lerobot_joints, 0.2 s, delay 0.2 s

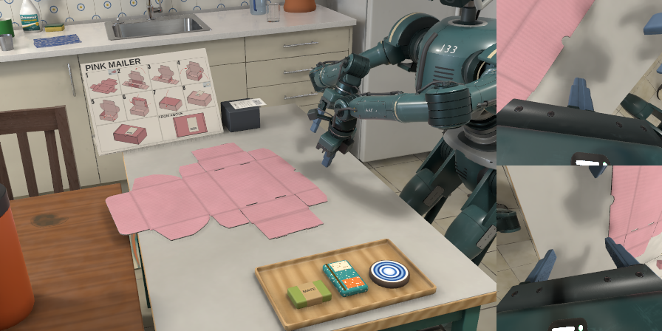R joints 60 31 -64 131 51 -116 -21, 387 -110 885, 38 -7 -92, 91 21 36, 93. L joints 95 31 -108 107 91 -49 17, 439 10 843, 10 -42 -90, -85 -50 14, 0. Torso joints 318. Base. Camera 1000 1309 1515, -22 -87 -43, -96 27 -4
{"right_j1.pos": 59.6, "right_j2.pos": 30.9, "right_j3.pos": -63.5, "right_j4.pos": 130.8, "right_j5.pos": 50.6, "right_j6.pos": -115.8, "right_j7.pos": -21.2, "right_grip.pos": 85, "left_j1.pos": 95.2, "left_j2.pos": 30.9, "left_j3.pos": -107.8, "left_j4.pos": 106.8, "left_j5.pos": 90.8, "left_j6.pos": -48.7, "left_j7.pos": 17.1, "left_grip.pos": 0, "t1.pos": 318.4, "forward.pos": 0.0, "left.pos": 0.0, "turn_left.pos": 0.0}

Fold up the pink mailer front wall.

{"right_j1.pos": 64.8, "right_j2.pos": 21.0, "right_j3.pos": -73.7, "right_j4.pos": 127.7, "right_j5.pos": 57.2, "right_j6.pos": -112.3, "right_j7.pos": -3.0, "right_grip.pos": 89, "left_j1.pos": 90.2, "left_j2.pos": 24.1, "left_j3.pos": -102.0, "left_j4.pos": 82.2, "left_j5.pos": 108.3, "left_j6.pos": -57.1, "left_j7.pos": -3.9, "left_grip.pos": 0, "t1.pos": 318.2, "forward.pos": 0.0, "left.pos": -0.1, "turn_left.pos": 0.0}
